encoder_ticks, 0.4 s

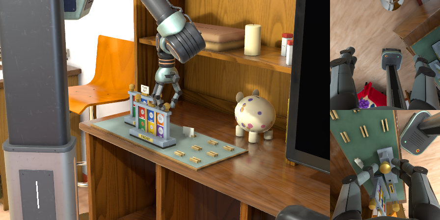R joints -27 39 118 34 -85 -107, 287 -364 172, 0 0 -100, -56 83 0, 28, tips 0 -24 145, 12 22 146, -12 22 147. L joints 37 -9 68 -8 -106 93, 599 163 285, 0 0 -100, 0 -100 0, 126, tips 0 75 145, 12 -74 147, -12 -74 147. Torso joints 945. Base. Camera -1648 -490 741, 95 7 -29, 7 -100 0
1736,2488,3389,2431,1079,830,28,0,-24,145,12,22,146,-12,22,147,2474,1944,2827,1962,841,3112,126,0,75,145,12,-74,147,-12,-74,147,945,0,0,2048

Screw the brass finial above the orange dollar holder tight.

1738,2485,3388,2430,1077,256,20,0,-20,145,12,18,146,-12,17,147,2473,1944,2827,1962,841,3112,126,0,75,145,12,-74,147,-12,-74,147,945,0,0,2048
